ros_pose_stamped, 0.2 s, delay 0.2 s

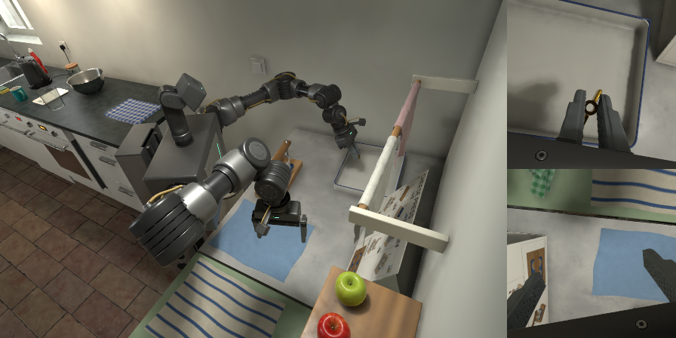R 374 -315 331, 0 0 -100, -99 14 0, 110. L 675 225 143, 45 -22 -87, -44 -90 0, 14. Base. Camera 437 -816 1026, -15 74 -66, 99 8 -14
right_pose: {position: {x: 0.3740, y: -0.3154, z: 0.3308}, orientation: {x: -0.656, y: 0.755, z: -0.001, w: 0.000}}
right_gripper: {position: 0.1100}
left_pose: {position: {x: 0.6753, y: 0.2251, z: 0.1431}, orientation: {x: 0.942, y: -0.217, z: 0.250, w: 0.060}}
left_gripper: {position: 0.0144}
base: {forward: 0.0000, left: 0.0000, turn_left: 0.000}

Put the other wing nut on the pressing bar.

right_pose: {position: {x: 0.3715, y: -0.3178, z: 0.3309}, orientation: {x: -0.653, y: 0.758, z: -0.001, w: 0.000}}
left_pose: {position: {x: 0.6937, y: 0.1757, z: 0.1438}, orientation: {x: 0.933, y: -0.251, z: 0.248, w: 0.068}}
left_gripper: {position: 0.0100}
base: {forward: -0.0034, left: -0.0001, turn_left: 0.060}
